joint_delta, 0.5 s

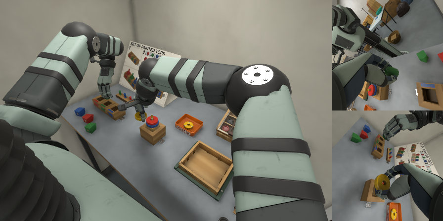R joints 112 -13 80 82 51 3 -44, 426 224 169, 0 -1 -100, 58 82 -1, 41, tips 13 11 104, 20 65 105, 5 64 105, -8 36 47. L joints 120 18 -18 57 46 -104 136, 442 434 181, -1 -1 -100, 86 51 -2, 18, tips 12 -23 104, 17 -56 105, 3 -53 105, -10 -50 102. Torso joints 757. Base. Camera 81 -111 577, 65 42 -63, 54 -84 0

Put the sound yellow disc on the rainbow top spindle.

R478490450387461455438485t501512499i500493499m500495499r500500500 L502500500503501502499485t502488497i500511496m500501500r500500500 B500500500
